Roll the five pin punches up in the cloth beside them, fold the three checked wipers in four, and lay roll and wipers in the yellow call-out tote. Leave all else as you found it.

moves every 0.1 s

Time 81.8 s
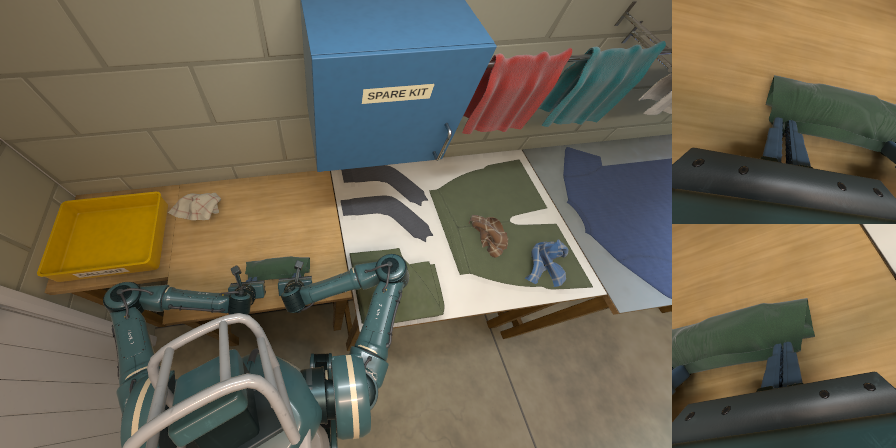C560 R468769343494579561600500510002e541703323 L429769340494579561600500510007e358712304

R503500500500500500513 L498500499500500500508
R505500500500500500528 L496500499500500500523
R505500499 L495500498
R504500498499500500517 L496500498499500500514
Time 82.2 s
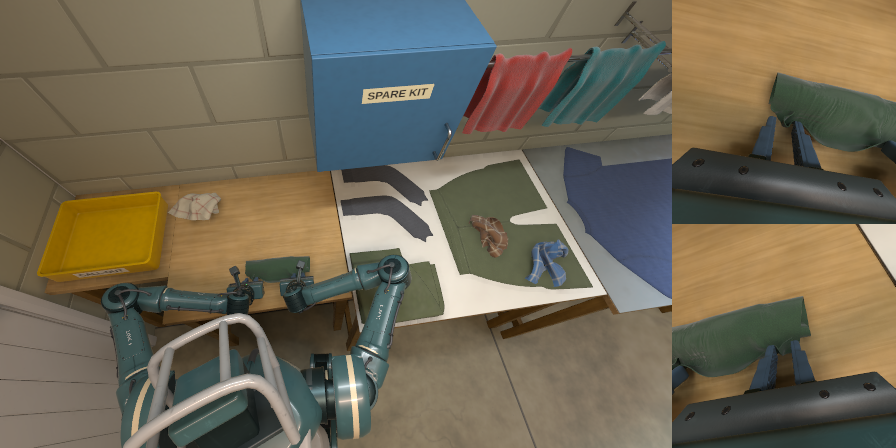C560 R469769343494579561600500510025e543703322 L428769339494579561600500509028e356711303

R505499494495500500500 L496498494495500500500
R505497490491500499503 L497497489491500499503
R506496488489500499500 L498496486489500499500
R507496488489500498500 L497495487489500499500
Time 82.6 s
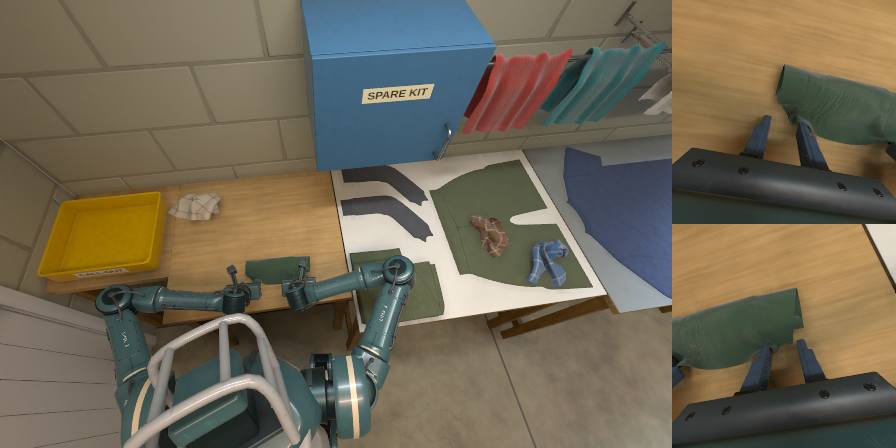C560 R472768339495585552600500509036e546700321 L426768335495585552600500509036e354710302

R513490489488500498500 L493490490488500499500
R519484489488500499503 L489484493488500499503e490484493
R521481490488500499500 L488481494488500499500e489483492
R522480490487500498500 L489480494487500499500e489486492
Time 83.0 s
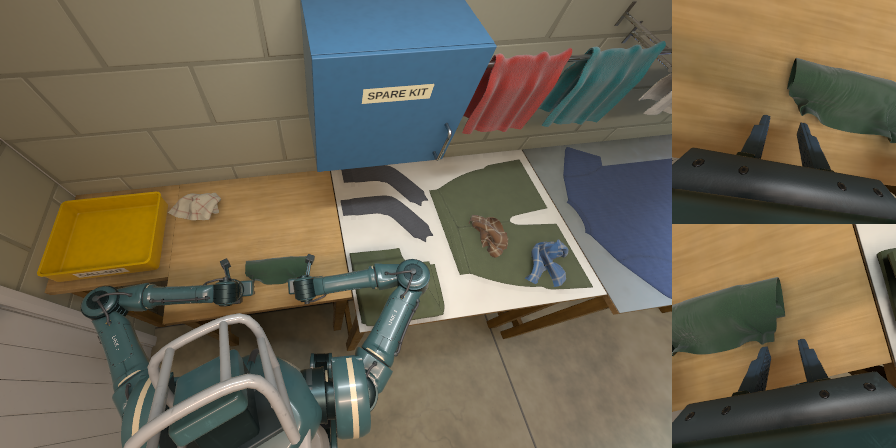C560 R479762335496593536600500509039e554695316 L422762331496593536600500509039e350704299

R522480490488500498500 L488481494487500498500
R520482491489500499500 L489483494489500499500
R512490495493500499500 L494489497493500500500
R504496499 L498496499
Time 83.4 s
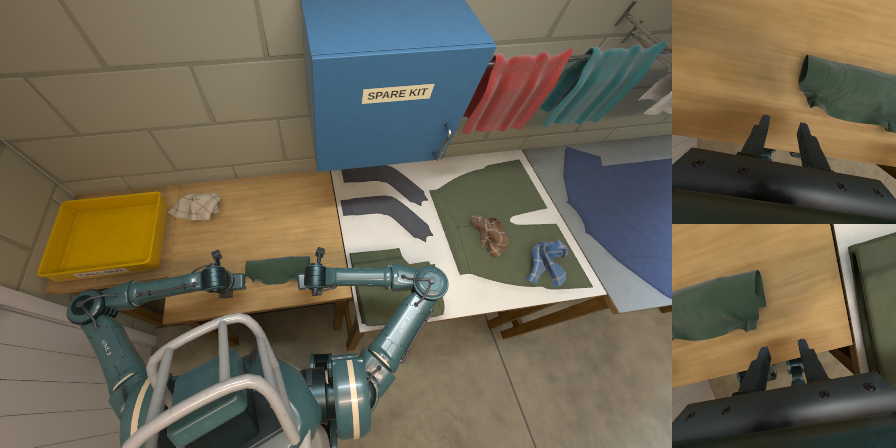C560 R487754331498598521600500510039e562691310 L418754329498598521600500509039e347700296

L499500500
R500500500
R499501501500501500505 L498500501
R494502504501507499500 L488498503
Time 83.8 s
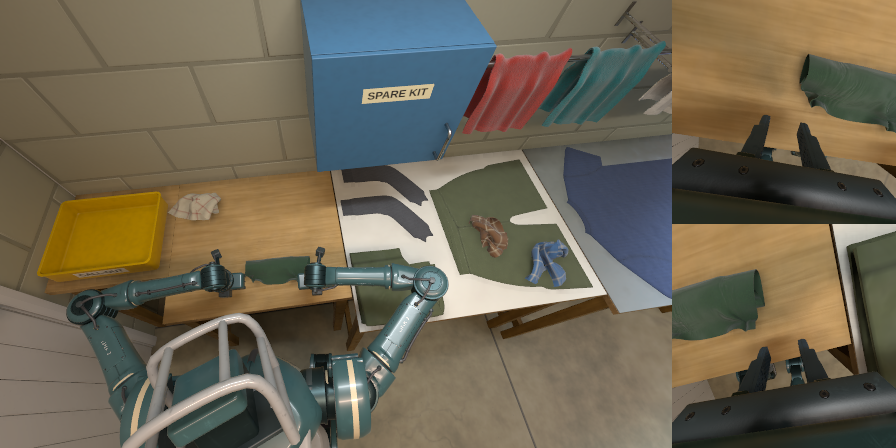C560 R486754331498598521600500509044e562691311 L417754329498598520600501509039e346700296

R488502508502514498504 L476495505501500500503
R485502509502517498500 L471493506
R485502509503517498505 L471493507
R486502509503517498500 L472494507
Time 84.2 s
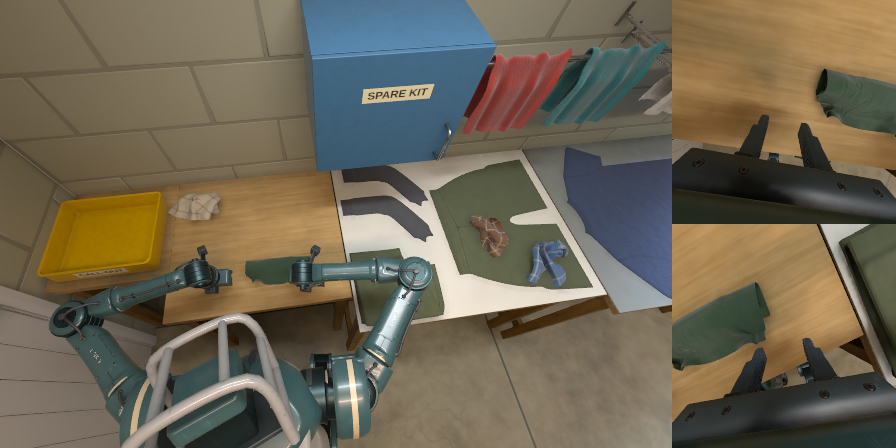C560 R481755335507597524599497486053e551691317 L406752332498598521600500509042e339700288

R485502509503517498504 L471494507501500500500
R485502509503517498500 L471494506
R485502508503517499503 L471493506
R486502508502517499500 L471493507501500500500
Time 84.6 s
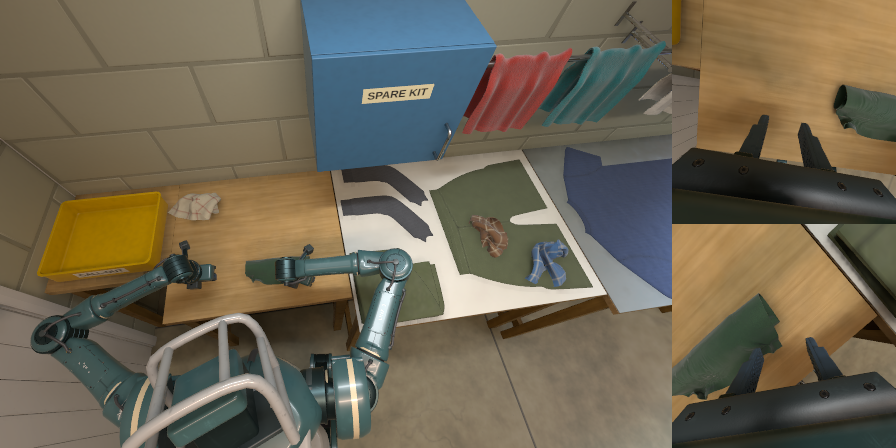C560 R474756339516595525592495460060e540691323 L393749335498597522600500509042e333700279

R486502509502516498505 L471494507
R485502509503516498500 L471494507
R485503508503517498504 L471494507501500500503e494496485
R486502508502517498500e473498504 L472493506
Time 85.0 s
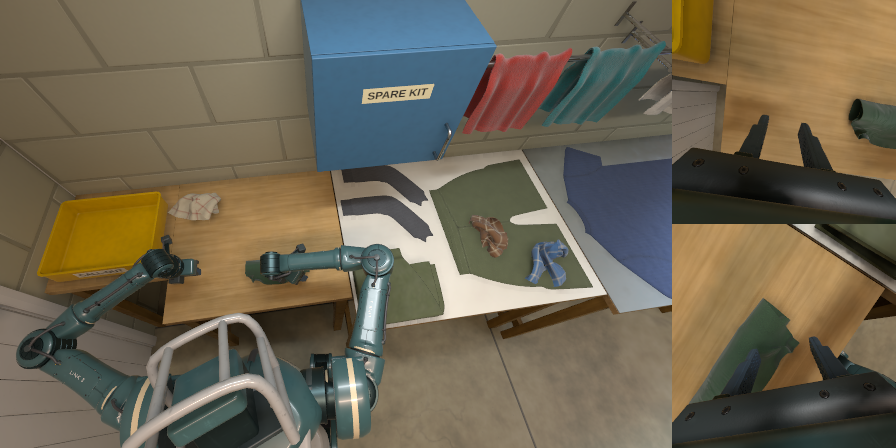C560 R468757343526594523578494438069e528692326 L380746339498597524600500509043e329699271

R486502508502517498504e474498503 L472493506
R485501508503517498500e473503503 L471493507
R485503507503516498504 L471494507501499500500
R485502507503516498500 L471494507
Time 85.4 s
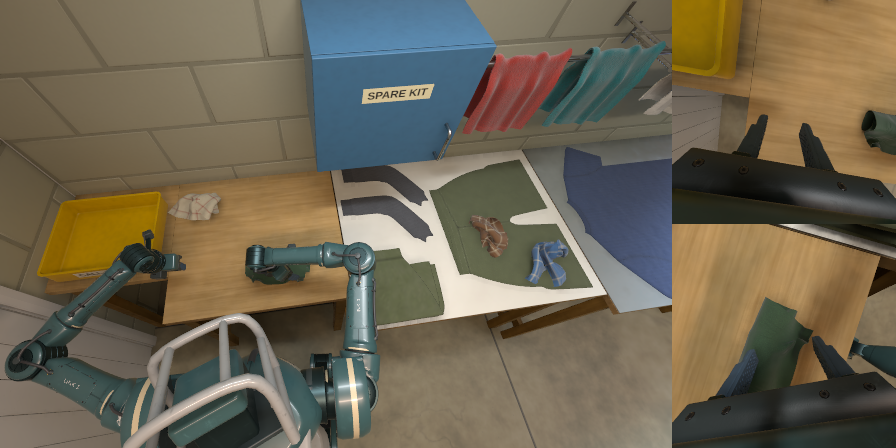C560 R462758346533592519562494422076e516692328 L369743341498597524600500509045e327699266

R485502508503517498504 L473495506501500500500
R485502508503517498500 L484496503
R485503508502517498504 L494499501
R486502507502516498500e474499496
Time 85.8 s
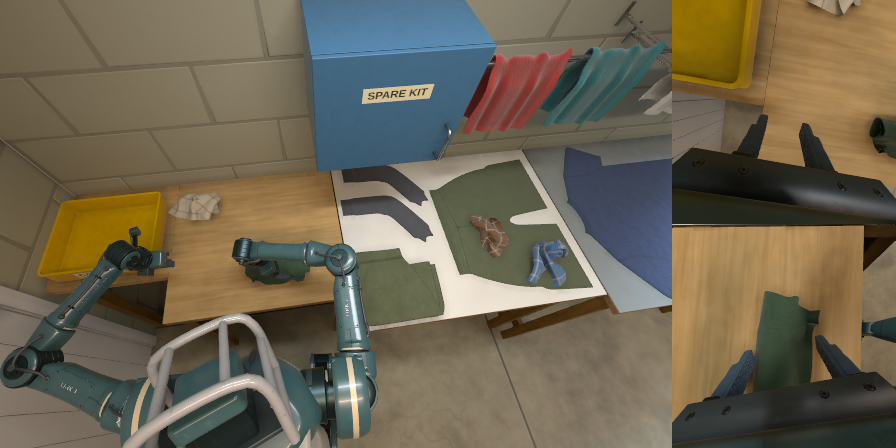C560 R455759350542590512536496407085e504695327 L360742343498597526600500509045e326699263

R485502507503516498504e472495494
R484502508504517498500
R485502507503516499500
R492502504501509499500
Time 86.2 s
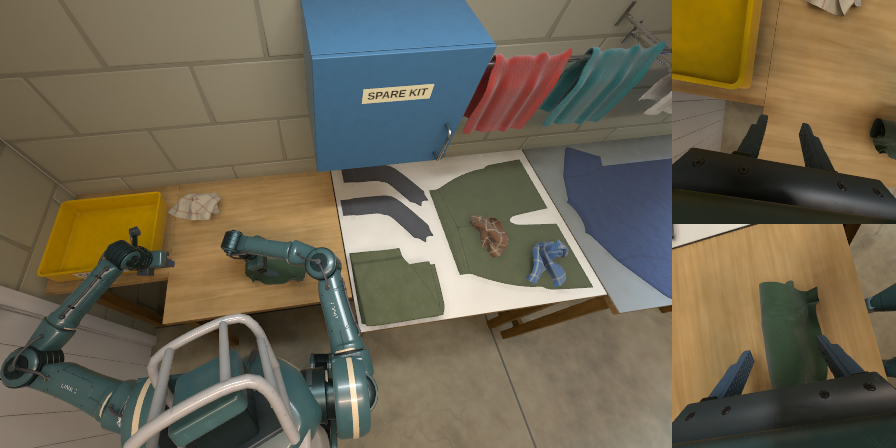C560 R449760353546588505512500401089e492695325 L360742343498597526600500509045e326699263

hold
R500500500
hold
R500501500500500500497
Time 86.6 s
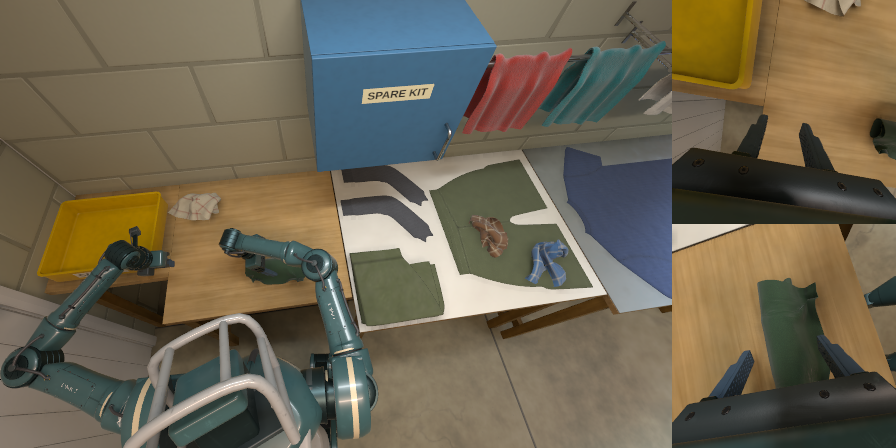C560 R448760353547588504509500400089e491696324 L360742343498597526600500509045e326699263

R501508500
R501515500
R502518501
R502517501
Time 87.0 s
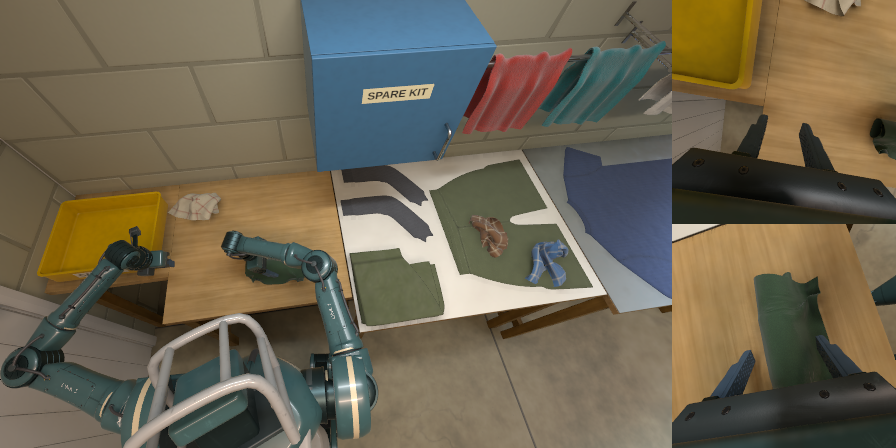C560 R448765353547588504509500400086e490699325 L360742343498597526600500509045e326699263

R501512500
R500508500
R500506500
R500505500
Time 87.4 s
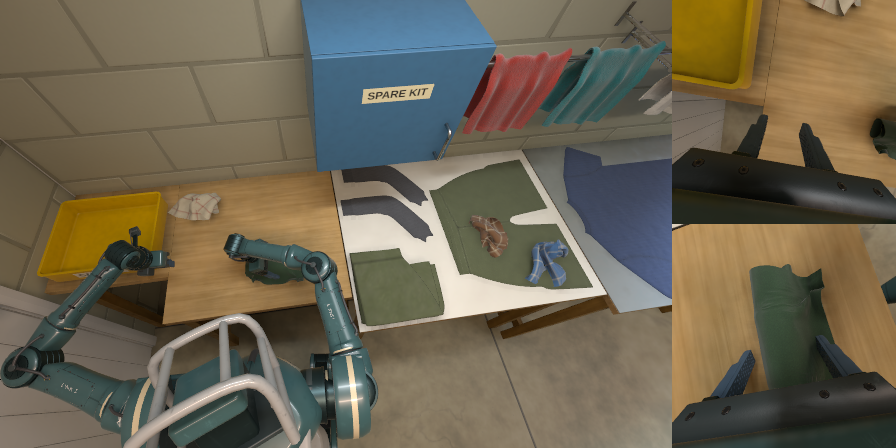C560 R449770353547588504509500400086e490701325 L360742343498597526600500509045e326699263

R500503500
hold
hold
R500500500500500500497
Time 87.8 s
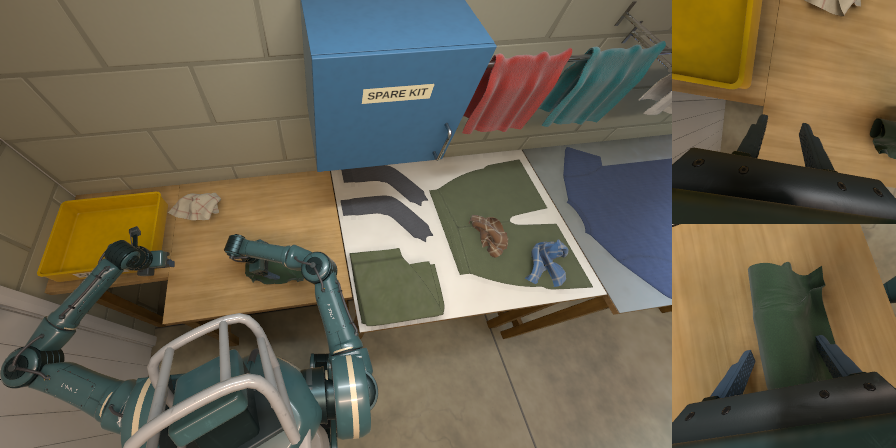C560 R449770353547588504509500400086e490702325 L360742343498597526600500509045e326699263

hold
R500500500500500500497
hold
R500500500500500500497
